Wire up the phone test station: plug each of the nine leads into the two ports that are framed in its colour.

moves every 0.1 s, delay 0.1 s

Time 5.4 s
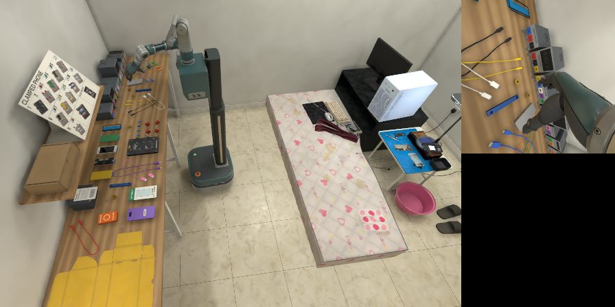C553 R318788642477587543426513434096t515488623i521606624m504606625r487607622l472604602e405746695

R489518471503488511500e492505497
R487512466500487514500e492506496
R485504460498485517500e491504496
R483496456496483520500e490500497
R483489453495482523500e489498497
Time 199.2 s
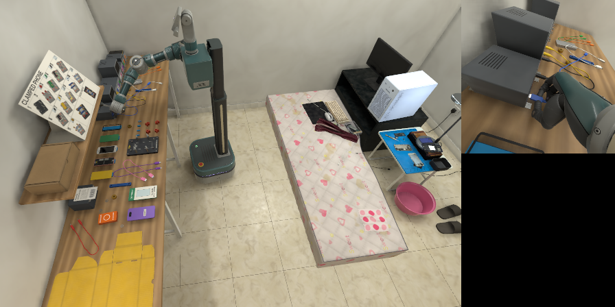C553 R286822582461592502496496600001t516536605i519557607m506545563r490543555l478542550e344744618

hold
R494498501500501501500
hold
hold
hold
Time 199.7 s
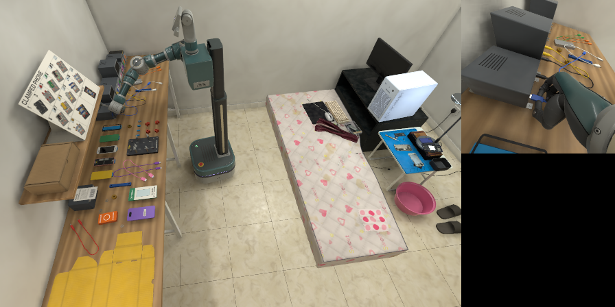C553 R285821582461592502498496600000t516536605i518557608m506545563r490543555l478542550e344744617

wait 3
R498499500t504515491i503485492
R500499500t501500500i500499500
R501500499t500499500i500501500
R501499500t500498500
R505498500501497499500t500497500i500501499
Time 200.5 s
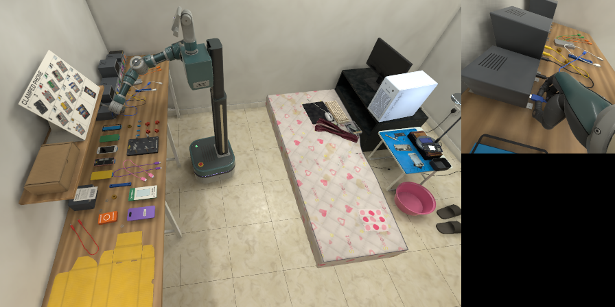C553 R285822582460592502498496600004t516534605i518560609m506545563r490543555l478542550e344744617

R510497502502494498500t500497500i500501499
R514497503503493498500t500497500i500502499
R513496503503493499500
R509498501502496499500t501500500i500502500m500499504r500499502l501498502
Rt501500501m500499506r500498506l500499503
